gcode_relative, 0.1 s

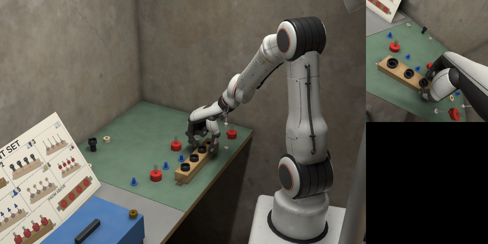R 424 -350 63, 0 0 -100, 97 -23 0, 28, tips 22 33 176, 22 100 178, 9 63 101, -14 58 89, -31 56 80. Base. Camera 115 1012 959, 24 -84 -49, -96 -27 -1

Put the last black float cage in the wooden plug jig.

G91 G1 X5.8 Y1.0 Z8.1 A0.0 B0.0 C0.0 S28.0
M100 (middle) -1.0 -0.4 2.0
M100 (ring) 0.1 0.0 2.0
M100 (little) -0.6 0.0 1.5
